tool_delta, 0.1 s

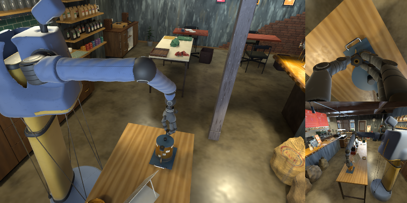R 144 956 1115, 1 100 -1, 59 -1 -80, 25, tips 0 -25 176, 15 23 178, -15 23 178. Base. Camera 1146, 2 53 85, 100 -3 0

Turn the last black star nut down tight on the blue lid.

R501500500499500542483t500507498i500495498m500494498 B500500500
